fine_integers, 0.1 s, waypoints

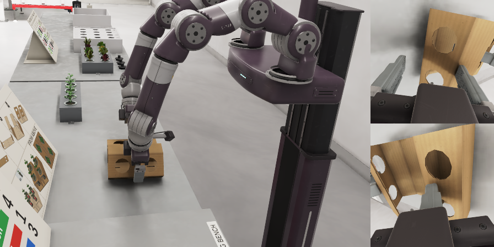R 472 -86 72, -1 58 -82, 1 -82 -58, 0. L 471 102 84, 0 -51 -86, 0 -86 51, 94. Base. Camera 571 1201 704, -20 -90 -39, -98 19 7
47230,-8630,7212,-25278,-191,87,0,47085,10154,8433,26047,3,-32,9400,0,0,0

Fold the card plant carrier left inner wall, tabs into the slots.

47089,-8494,6641,-25327,-63,26,0,46986,6765,4977,27124,-21,-107,9000,-1,-11,8
